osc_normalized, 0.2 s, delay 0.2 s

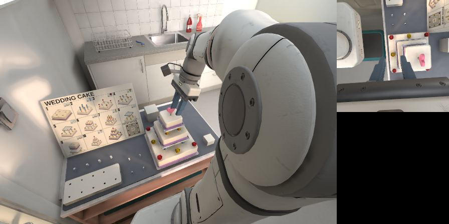R 368 -54 375, -1 30 -95, 100 3 0, 32. Base. Camera 0 120 744, 68 -26 -69, -36 -93 0

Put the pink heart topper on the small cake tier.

[-0.030, 0.003, -0.007, 0.000, 0.000, 0.000, -0.55, 0.000, 0.000, 0.000]
